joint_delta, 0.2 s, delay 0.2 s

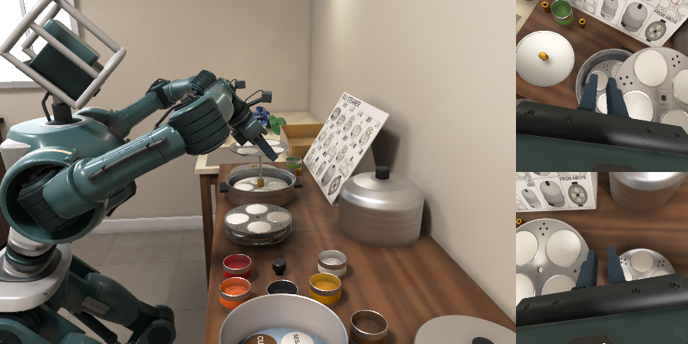R joints 117 15 -95 97 -101 80 77, 514 17 1002, 61 7 -79, 12 -99 1, 15. L joints 113 53 -88 119 -104 91 72, 488 217 1002, 60 9 -79, 13 -99 -1, 15. Torso joints 249. Base. Camera 293 -973 1315, 17 93 -34, 98 -19 -2

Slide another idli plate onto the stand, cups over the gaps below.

R480410496414484485502501 L477576500494480463430501
